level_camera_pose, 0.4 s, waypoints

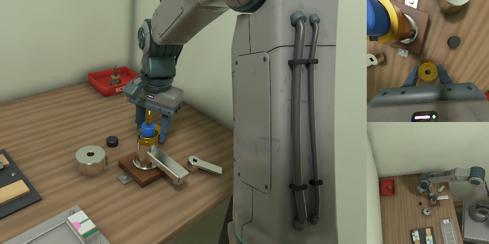R -22 431 606, -1 100 1, -92 -1 40, 48. Camera 452, 6 54 84, 99 -12 0
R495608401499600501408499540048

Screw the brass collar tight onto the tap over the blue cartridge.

R494572391499600501402499519038
